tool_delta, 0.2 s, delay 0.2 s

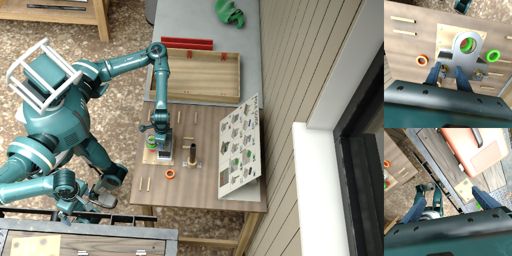R -345 1460 600, 0 100 0, -39 0 -92, 110. L -71 1743 1036, 0 100 0, 13 0 99, 36. Base. Camera 1871, 3 84 54, 100 -4 0

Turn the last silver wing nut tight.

R500500500 L514522500500501450500 B500500500
